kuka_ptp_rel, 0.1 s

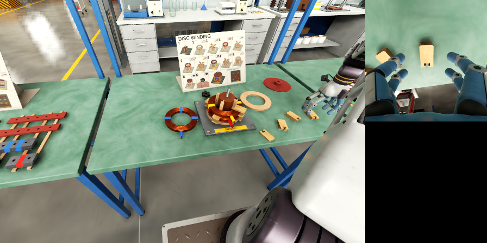R joints 52 51 70 0 59 48, 714 -548 900, 0 1 -100, -18 -98 -1, 81, tips 19 -49 147, 18 49 147, -18 49 147, -18 -49 147. Torso joints 402. Base. Camera 294 176 1374, 68 -12 -72, -17 -99 0

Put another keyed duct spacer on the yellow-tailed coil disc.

PTP_REL {A1 -0.02, A2 0.39, A3 -0.24, A4 0.00, A5 -0.14, A6 0.02}
GRIP(78.8)
SET_thumb({thumb_x 0.0, thumb_y 3.2, thumb_z 0.0})
SET_index({index_x 0.0, index_y -1.9, index_z 0.1})
SET_middle({middle_x 0.0, middle_y -2.3, middle_z 0.0})
SET_ring({ring_x 0.0, ring_y 2.3, ring_z 0.0})
